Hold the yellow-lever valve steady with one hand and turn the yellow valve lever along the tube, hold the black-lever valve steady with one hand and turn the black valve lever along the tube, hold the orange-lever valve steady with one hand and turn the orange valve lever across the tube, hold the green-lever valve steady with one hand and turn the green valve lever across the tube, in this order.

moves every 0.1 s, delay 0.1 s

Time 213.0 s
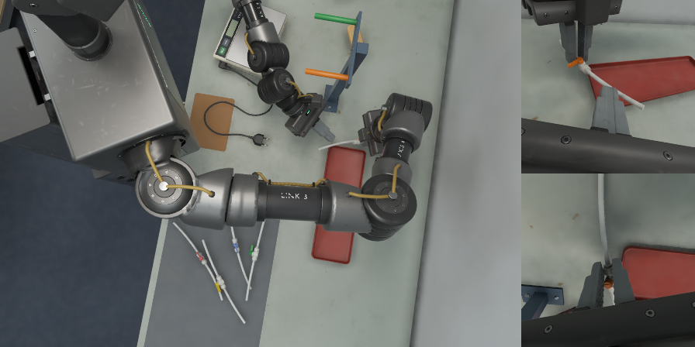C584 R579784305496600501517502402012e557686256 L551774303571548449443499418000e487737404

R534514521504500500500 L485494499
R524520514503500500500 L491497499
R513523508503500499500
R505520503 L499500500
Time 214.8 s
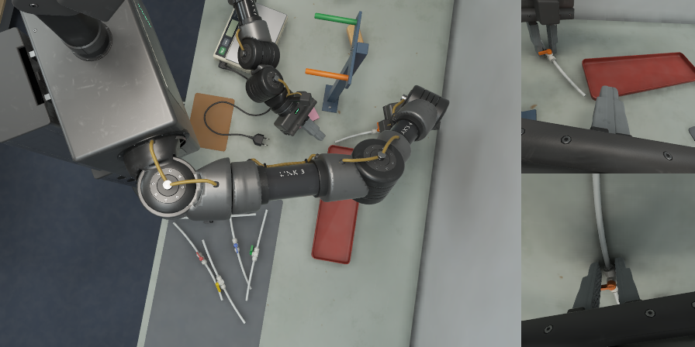C584 R593794314495600508517509402019e556696272 L545772303571548449443499418000e486738406

R501477500
R500471500500500500503e504476494
R499468500e503475492
R497470500
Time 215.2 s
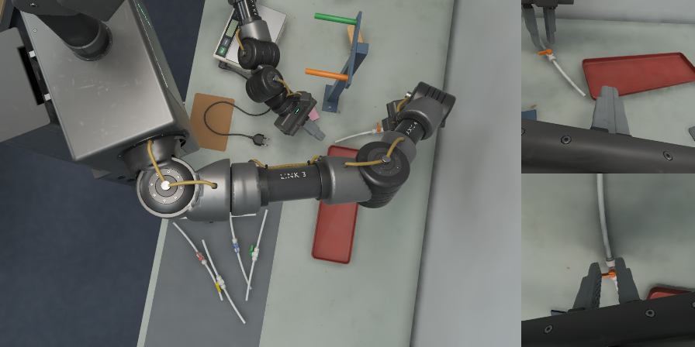C584 R593786314495600508517509402019e557690270 L545772303571548449443499418000e486738406

R495475499
R495483498
R497492499
hold
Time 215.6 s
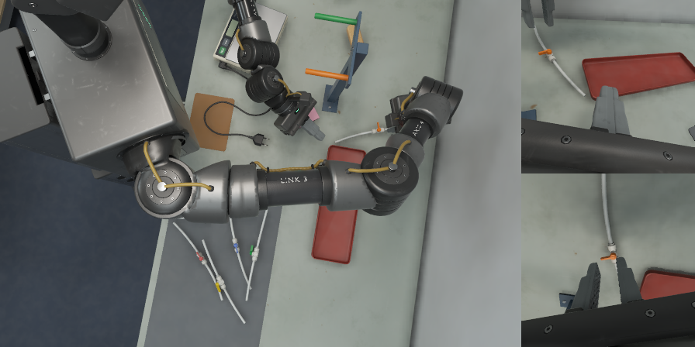C584 R592776314495600508517509402022e558683266 L544772303571548449443499418000e486738406

hold
hold
B498500494
B495500485
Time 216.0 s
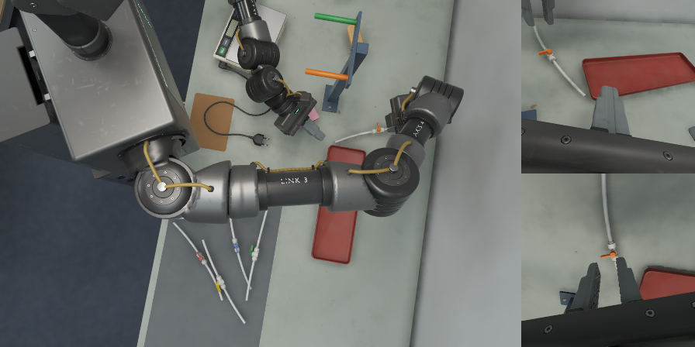C584 R592775314495600508517509402022e558682266 L545772303571548449443499418000e486738406

B492500473
R499499498 B489500462
R499499497 L499499498 B486501451
L499500498 B484501442
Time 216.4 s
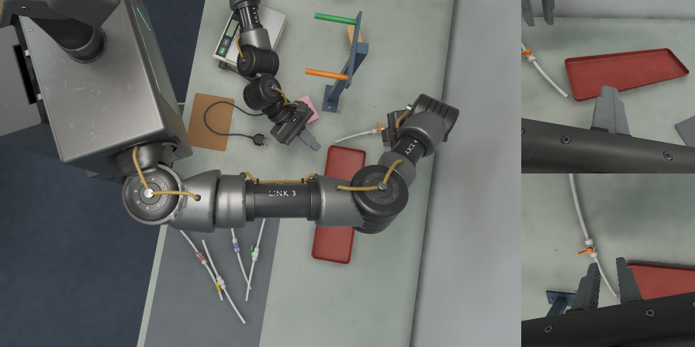C584 R589776304495600508512509401022e551682255 L541772296568548445438499421000e489738401

B482501436
B479501431
R499499500 L499499500 B477502425
B477502421
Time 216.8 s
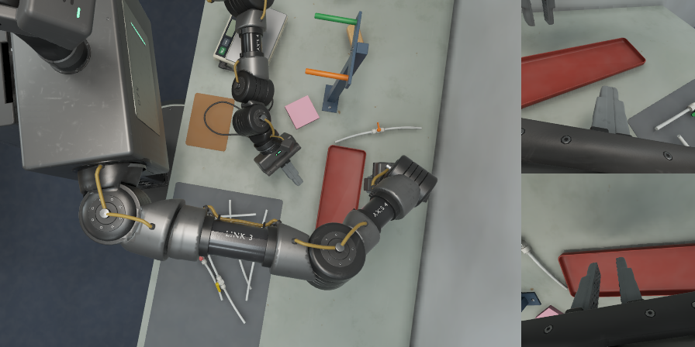C584 R575776267497600509492509401022e530682230 L527772270556548433424499435000e496738384

B477502422
R500500500 B477502423
B477502424
B478502426
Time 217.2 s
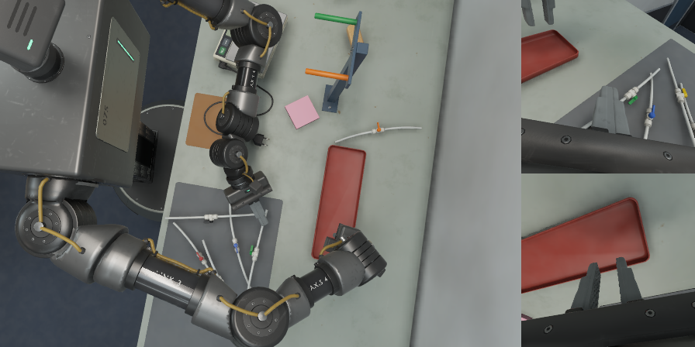C584 R549775230499599510468509406022e496682204 L503772243539548421410499455000e500738362

B480502431
B482501439
B484501447
R502500502 L502500502 B486501454
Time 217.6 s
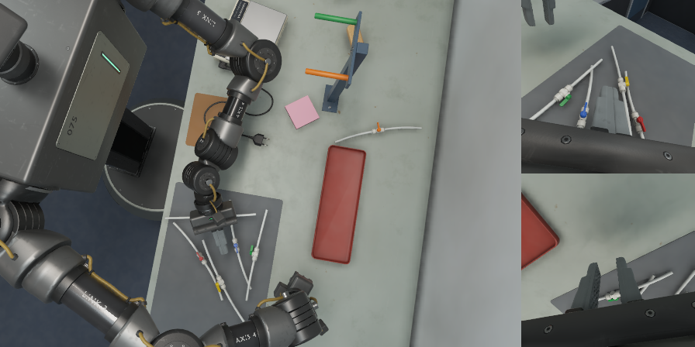C584 R519775203502599510449509414022e463682189 L477771226521548415403499475000e499738342

B489501464
R501500501 L501500501 B493501476
R502500501 B496500486
R503501502 L503501501
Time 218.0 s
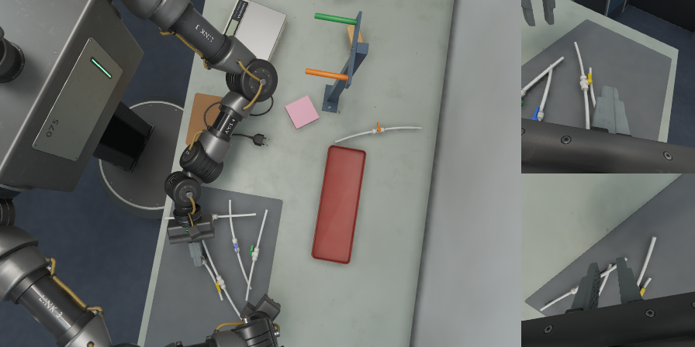C584 R502775191503600510440509420022e444682184 L462771219512548413401499486000e497738332

hold
hold
L499499500
hold
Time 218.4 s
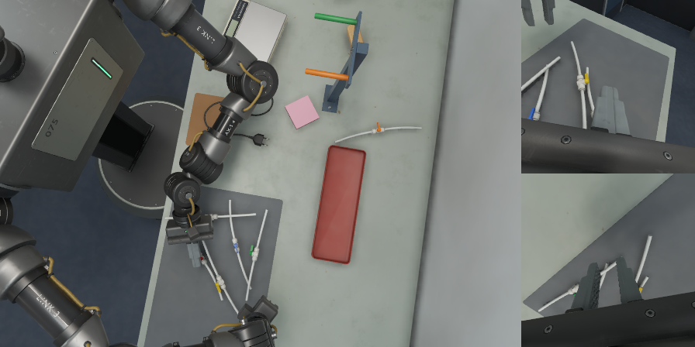C584 R501775191502600509439509421022e443682184 L462772219511548413401499487000e497738332

hold
hold
R500500501501497499500 L502500501501499501530
R500500503502493499500 L503501502502497501500
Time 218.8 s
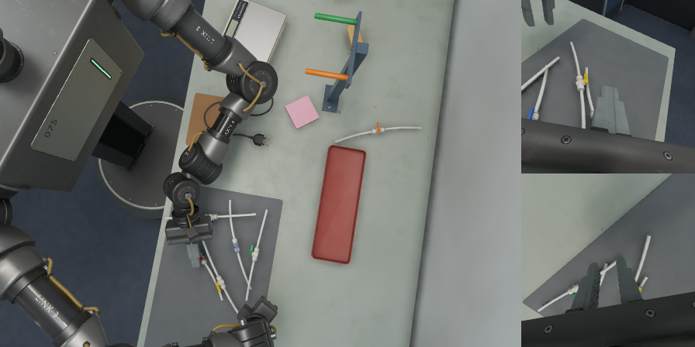C584 R501775191503600509439509421022e443682184 L461772219511548413401499487000e497738332

R499501505504488498500 L504502503503495502500
R500502506505484496500 L506503503504494502500
R499502507506481495500 L509503504505492503500
R499502509506480495500 L510504505505492503500
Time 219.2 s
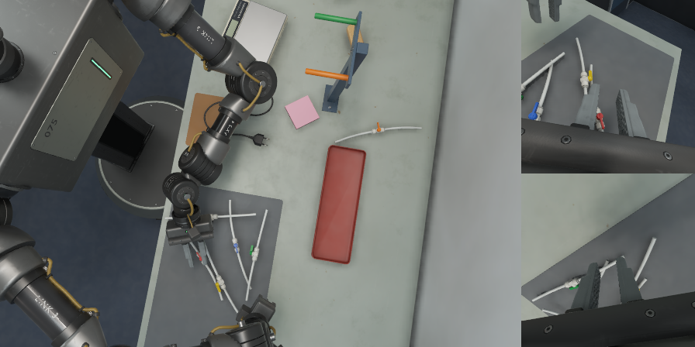C584 R501776193504599514452514414022e442683183 L463772220514552416402497481030e497738332

R499502509506481495500 L511503505505491503500
R499502509506481494500 L512503506505491503500
R499502510506481493500 L512503506505491503500
R499502511506481493500 L512503506504491502500
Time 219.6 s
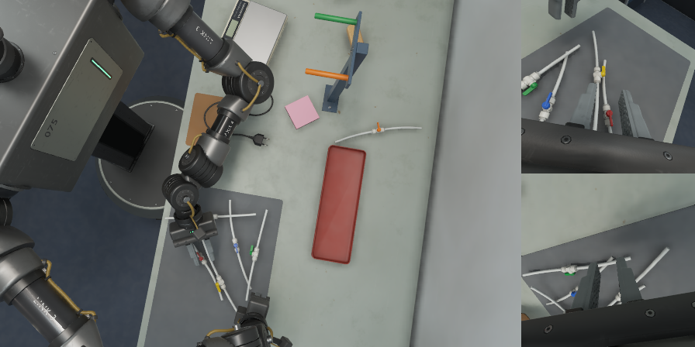C584 R500777196506597524477524406022e440683181 L467774221522558421405494470030e495741332

R499502511506481493500 L512504506504491502500
R499502511506481492500 L513503507504491502500
R499502511505482491500 L513503507504491502500
R498502511505482491500 L513503507504491501500
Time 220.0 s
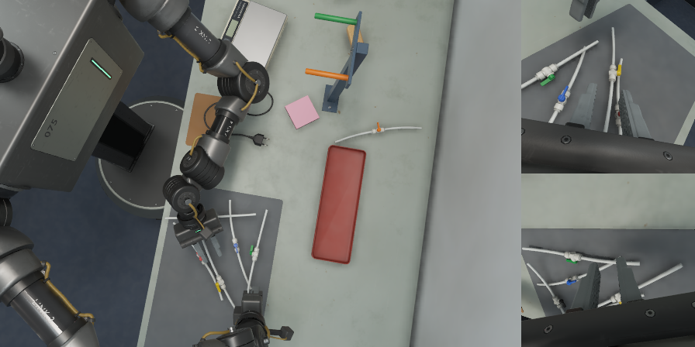C584 R500778200508594533505533406022e438684179 L472775224529563428409493458030e492744332

R498502511505482491500 L513503506503491501500
R499502511505482491500 L513504507503490501500
R499503511505483490500 L514504507503490501500
R499503512505483490500 L513504507503490501500
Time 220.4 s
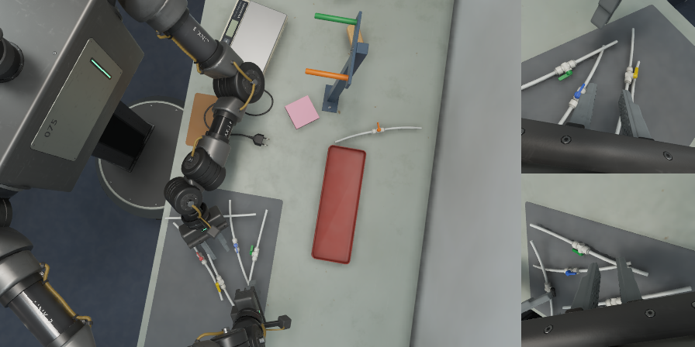C584 R500778204510590541532537413022e436685178 L477776227536567435415494447030e489746333

R498503511505483489500 L513504507502490501500
R499502511505483489500 L513504507502490500500
R499502510505483488500 L513504507502491500500
R499502511505483488500 L513503506502491500500
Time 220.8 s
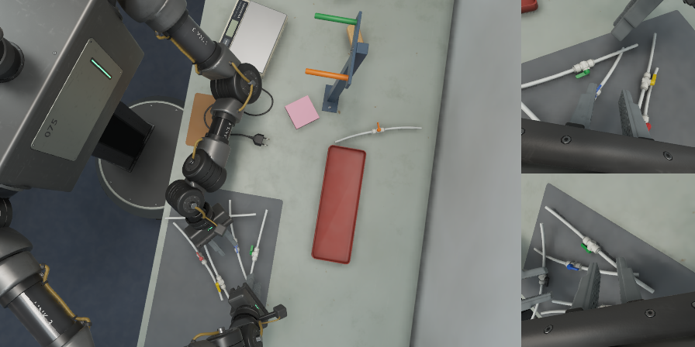C584 R499780208512586549554536424022e435687177 L482778229542569441422494437030e488747332

R499503510504484488500 L512504507502490500500
R499503510504485487500 L512504506502490499500
R499503509504485487500 L511505506501490499500
R499503508504485487500 L511505506501490499500
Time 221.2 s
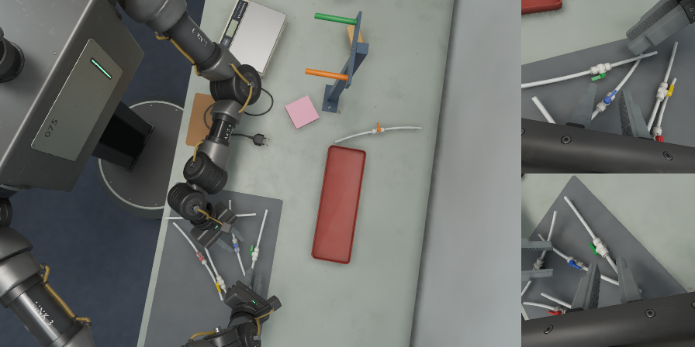C584 R499781213514580558577528443022e433689176 L487780232551571450432497426030e487747331

R499503508504485486500 L510505506501490499500
R499503508504485486500 L509504505501490499500
R499503507504486486500 L508504505501490498500
R500503506504487486500 L507505504500490498500
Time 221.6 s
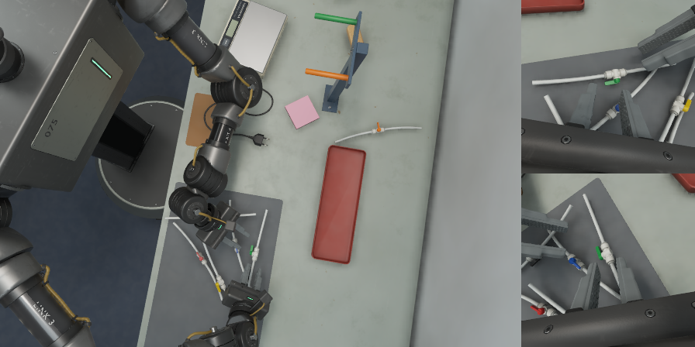C584 R498782216515574565591515461022e432692176 L492782234558570459443499418030e488745329

R499502505503489488500 L506505504500492499500
R499502503502492491500 L504503502500495499500
hold
L500500500500499500500
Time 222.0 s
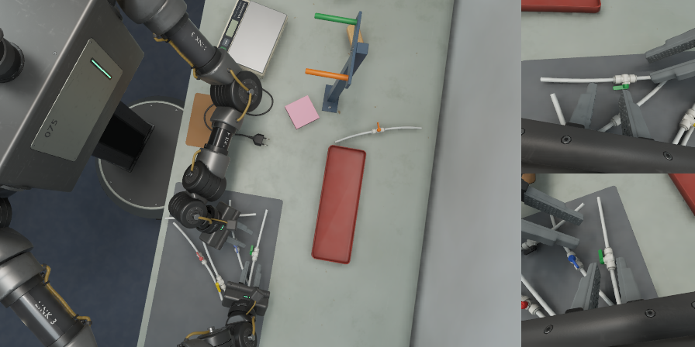C584 R498783218516569571597501476022e432694176 L494783235563569465452500412030e488744327

hold
hold
R501502501 L501502500500500500470
R501506502 L503505499
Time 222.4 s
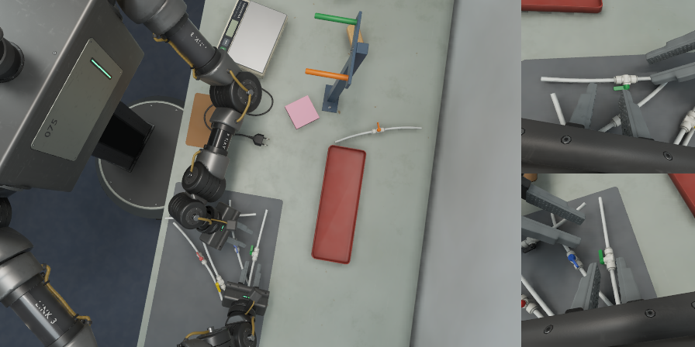C584 R498783218517569571597500477022e432695176 L494783235563569466453500412030e488744326

R501511504 L506509497
R501515506 L509511496
R501517507 L509512496
R502516507 L508511496
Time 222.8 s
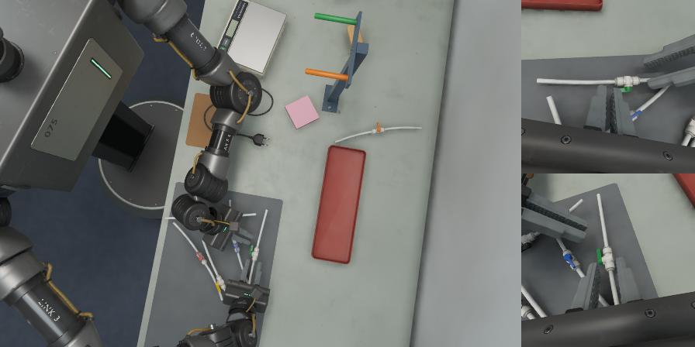C584 R498787219517569571597500477022e433698177 L496786234564569466453500412000e488743326

R501512505 L505508497
R500507503 L503505499
R500503501
R500501501
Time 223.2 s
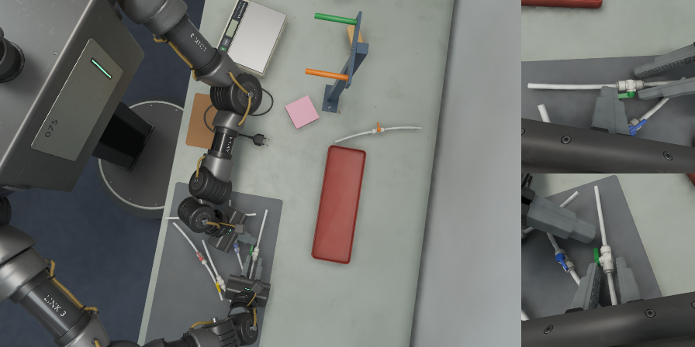C584 R499792221517569571597500477022e434701179 L499790233563569466453500412000e488743325

L500500500
R500500500500500500478
hold
hold
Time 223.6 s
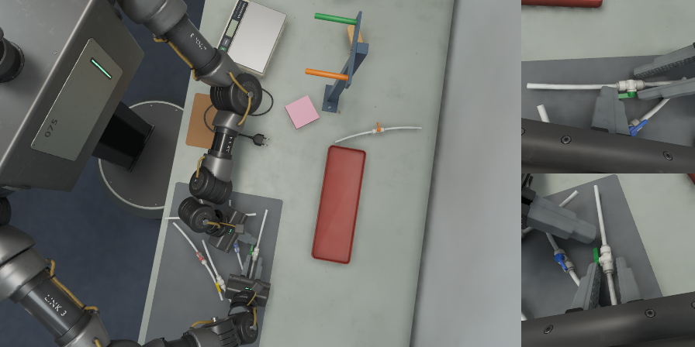C584 R499792221517569571597500477017e434702180 L499790233563569466453500412000e488743325

hold
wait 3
L502503499
L504505498
L505506498
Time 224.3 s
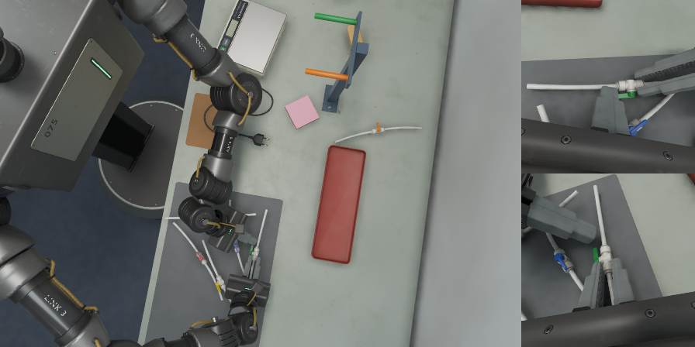C584 R499792221517568571597500477012e434702180 L499791233563569466453500412000e488743325

L503505497
L501503495
L499501493
L498499494
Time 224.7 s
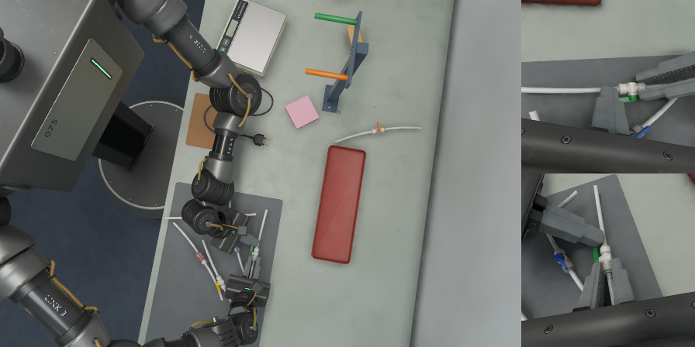C584 R499792221517568571597500477012e434702179 L500793232564569466453500412000e487742324

L498497496
L498495497
L498492497
L497491496
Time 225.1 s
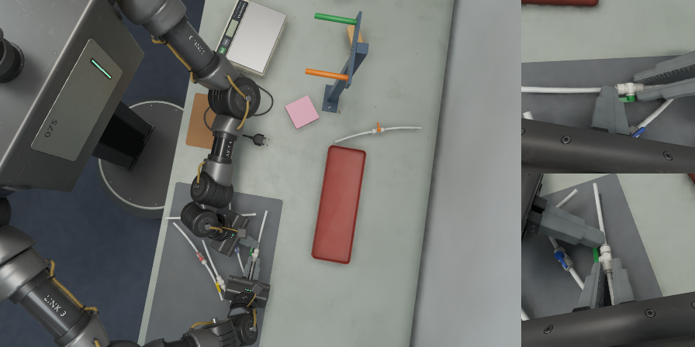C584 R499792220517569571597500477012e434701179 L500792231564570467453501412000e487742323

L496490495
L496492493
R501500504 L496493491
L496495490
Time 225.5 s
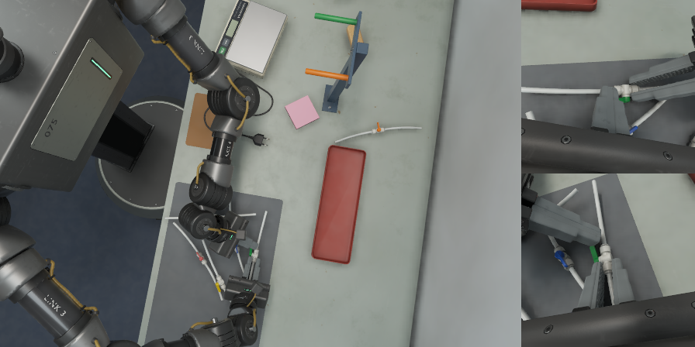C584 R499792220517569570597500477012e434701179 L499789230564570467454501411000e486742322

L496496490
L497498491
L497500492
L498501494
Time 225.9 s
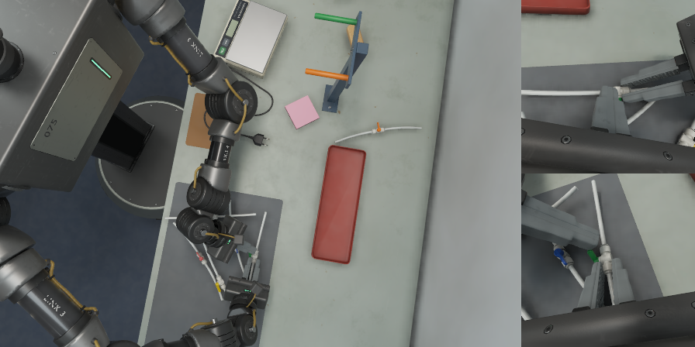C584 R499792220517570570597500477012e434701179 L498787227564569467454500411000e485741319

hold
L499500497
hold
hold
hold
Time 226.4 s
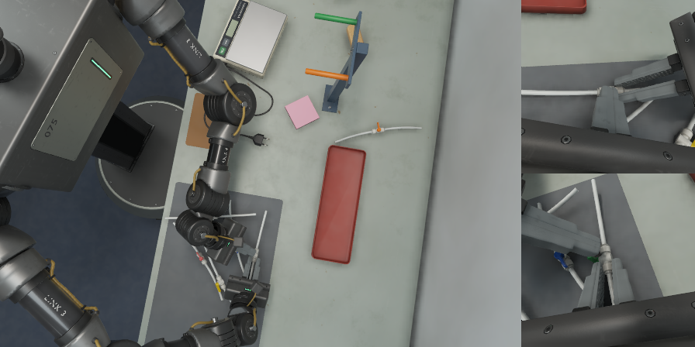C584 R499792221517569570597500477012e434701179 L498787226564569467454500411000e484741318

L500499503
R501498504501500500510 L501498507
R501499503 L501498506
L501498503
hold
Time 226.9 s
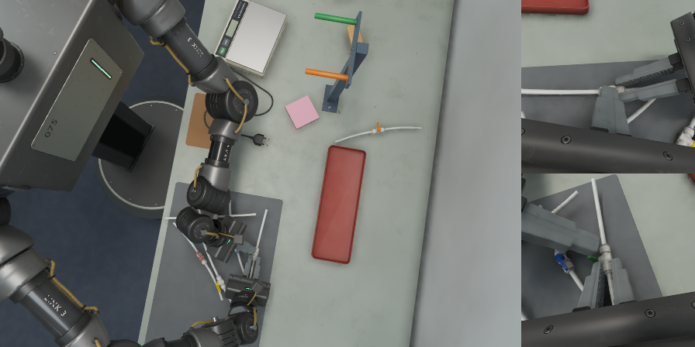C584 R499792221516569571597500477017e434701180 L498787227563569466453500412000e485741320

R499499499 L500499501
R499496498 L497496502
R499491496 L494491504
R499484494 L490485506
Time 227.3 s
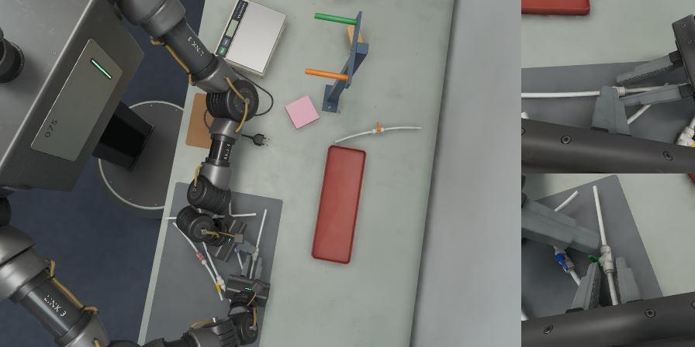C584 R499792221517568571597500477022e434701179 L498786228563569466453500412000e486741320

R498480492 L488482507
R498481493 L488482506
R498486494 L490485505
L494491503
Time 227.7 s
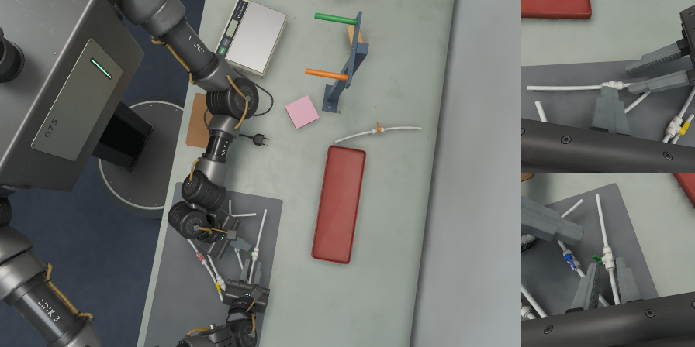C584 R498785218517569571597500477022e432696176 L494780230563569466453500412000e485742322

R500497499
hold
hold
hold
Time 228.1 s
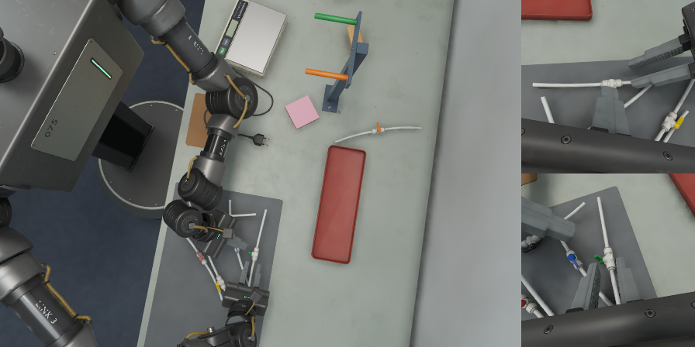C584 R498783218517569571597500477022e432695176 L492778231563569466453500412000e485743322

R497496500500500499528 L498496502500500500540
R493492499 L497492506500500500540
R487484498 L494484512500500500540
R481476498 L490476517500500500540
R474467497 L487468523500500500527
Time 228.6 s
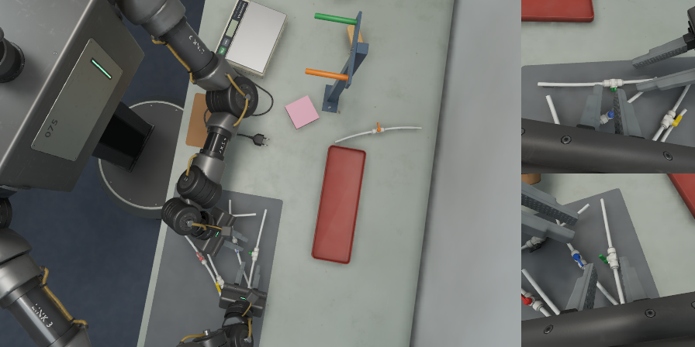C584 R496781217517568571597500477030e429692173 L492776232563570466453500412016e485744323

R470463496 L485464525e499506508
R471464496 L486465525
R476469497 L487470521
R483479498 L492479515
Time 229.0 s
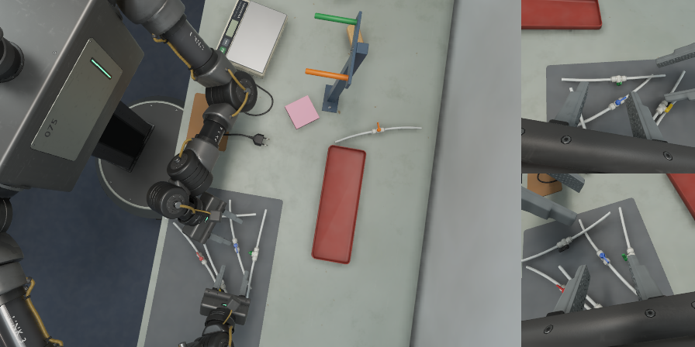C584 R485767216518568571597499477050e417682165 L486761242563570465453499412050e485746327

R489487499 L495486509
R495494500 L499494505
L499498502
L500500501
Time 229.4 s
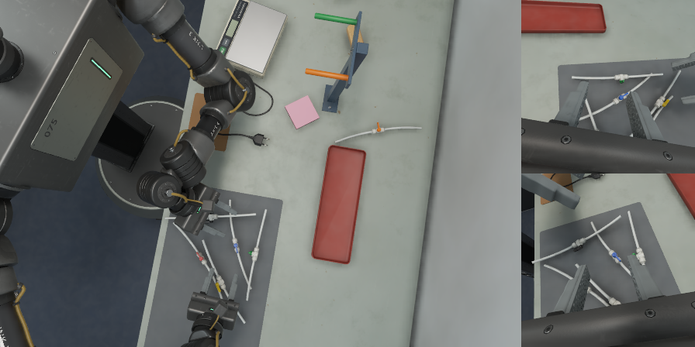C584 R480761215517568571597499477050e411678163 L483755246563570466453499412050e484747327

R500500500
hold
hold
hold
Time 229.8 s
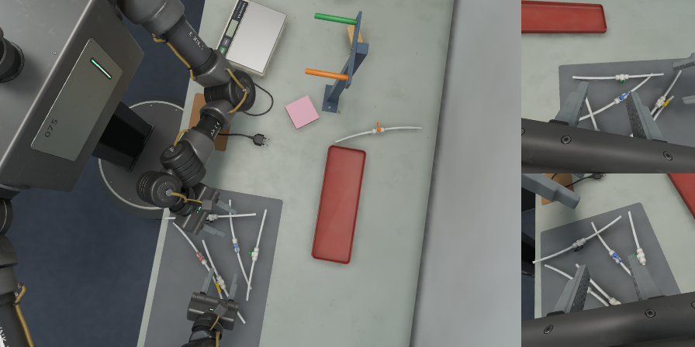C584 R480761215517568571597500477050e411678163 L483755246563570466453500412050e484747327

hold
hold
hold
hold
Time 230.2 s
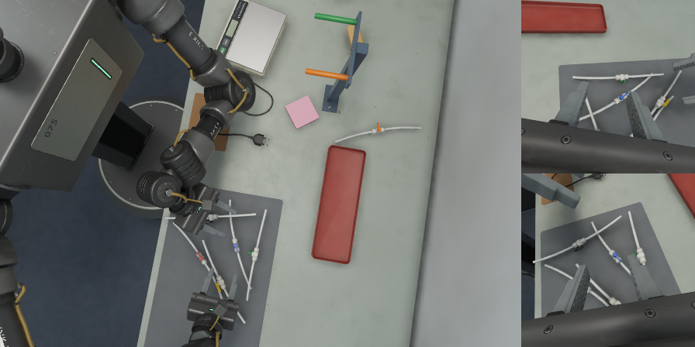C584 R480761215517568571597500477050e411678163 L483755246563570466453500412050e484747327

done
